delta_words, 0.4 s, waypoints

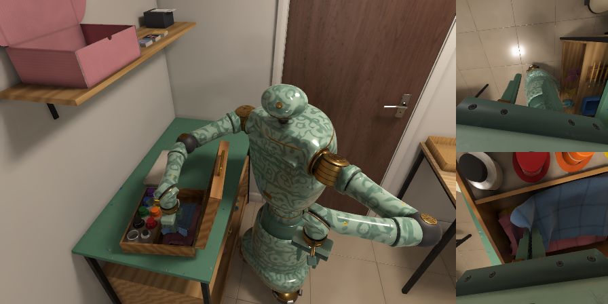R -243 902 682, -1 100 0, 8 0 100, 4. L 238 803 475, 0 100 0, -85 0 53, 41. Base. Camera 1750, -1 60 80, 100 2 0

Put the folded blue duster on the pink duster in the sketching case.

R down 2 near 2 cw 1 close 4 L right 0 B500500500
